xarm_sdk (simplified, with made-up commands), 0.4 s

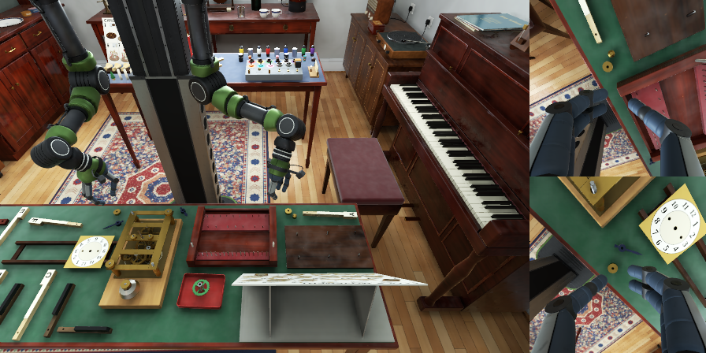R 334 -158 916, 12 3 -99, 80 -60 7, 28, tips 0 -23 146, 12 22 146, -12 22 146. L 333 445 929, 1 0 -100, 86 -51 1, 28, tips 0 23 145, 12 -22 146, -12 -22 146. Base. Camera 980 401 1655, -71 0 -71, 1 100 -1
right.set_servo_cartesian([334.3, -157.7, 915.8, 175.7, -5.6, 53.7])
right.set_gripper_position(190)
right.move_thumb(0.0, -23.2, 145.8)
right.move_index(11.5, 22.0, 146.5)
right.move_middle(-11.5, 22.2, 146.3)
left.set_servo_cartesian([332.8, 445.3, 929.1, 179.6, 0.0, 59.4])
left.set_gripper_position(189)
left.move_thumb(0.0, 23.2, 145.2)
left.move_index(11.5, -21.7, 146.2)
left.move_middle(-11.5, -22.1, 146.3)
base.move(0.0, 0.0, 0.0)

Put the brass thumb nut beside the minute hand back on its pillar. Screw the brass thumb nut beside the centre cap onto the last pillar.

right.set_servo_cartesian([321.4, -162.9, 848.3, 179.7, -0.2, 59.9])
right.set_gripper_position(189)
right.move_index(11.5, 22.1, 146.4)
right.move_middle(-11.5, 21.8, 146.2)
left.set_servo_cartesian([327.3, 484.7, 862.4, 180.1, -0.2, 71.5])
left.set_gripper_position(190)
left.move_thumb(0.0, 23.3, 145.2)
left.move_index(11.5, -21.8, 146.1)
left.move_middle(-11.5, -21.8, 146.3)
base.move(0.0, 0.1, 0.0)
